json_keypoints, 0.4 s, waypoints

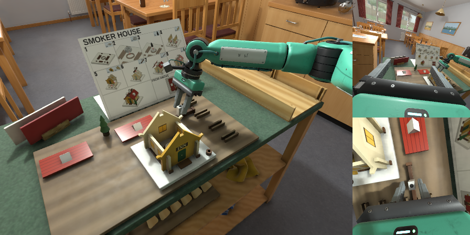R 651 -343 59, 8 31 -95, 97 -24 0, 36. L 513 218 318, 82 -57 -7, -57 -82 8, 110. Base. Camera 254 121 525, 51 -57 -64, -75 -67 -1
{"right": {"points": [642.2, -380.7, 173.0, 624.4, -336.6, 59.4, 678.3, -350.2, 59.3]}, "left": {"points": [415.5, 286.9, 326.3, 476.5, 164.9, 322.8, 550.4, 271.3, 312.5]}, "base": [0.0, 0.0, 0.000]}

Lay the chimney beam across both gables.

{"right": {"points": [642.1, -379.5, 167.9, 624.7, -335.3, 54.2, 678.6, -348.8, 54.3]}, "left": {"points": [415.4, 286.6, 326.2, 476.4, 164.6, 322.8, 550.3, 271.1, 312.6]}}
